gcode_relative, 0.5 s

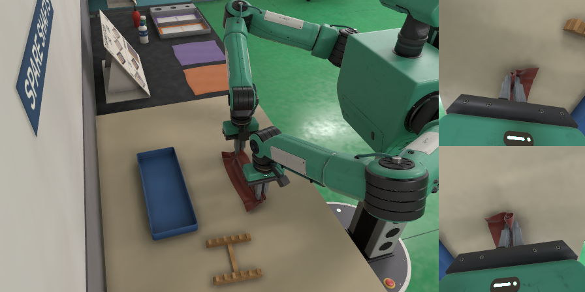R 514 -102 31, 1 2 -100, -100 1 -1, 5. L 515 103 29, 0 -2 -100, 100 0 0, 7. Base. Camera 845 779 847, -22 -73 -65, -96 28 0

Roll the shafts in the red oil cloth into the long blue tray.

T1 G91 G1 X6.7 Y0.9 Z13.4 A0.0 B0.0 C0.0 S3.4
T2 G91 G1 X6.8 Y-0.4 Z13.7 A0.4 B0.1 C-0.2 S4.1
